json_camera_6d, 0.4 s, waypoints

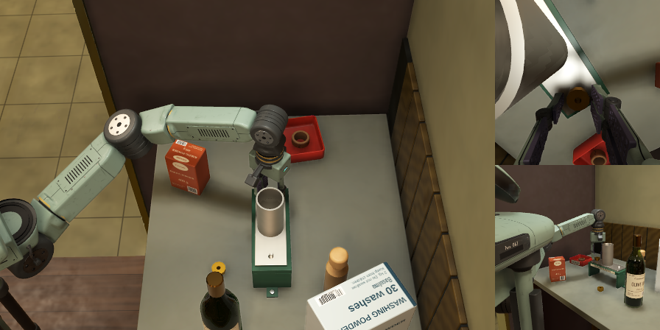R 56 63 1591, 4 60 80, -82 -44 37, 41. Base. Camera 1442, -4 -60 -80
{"arm": {"position": [0.056, 0.063, 1.591], "rotation": [-0.572, 0.669, -0.474, -0.819, -0.441, 0.367], "gripper": 0.041}, "base": [0.000, 0.000, 0.000]}

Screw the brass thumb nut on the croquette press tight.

{"arm": {"position": [0.056, 0.062, 1.592], "rotation": [0.285, 0.764, -0.579, -0.958, 0.252, -0.139], "gripper": 0.041}, "base": [0.000, 0.000, 0.000]}
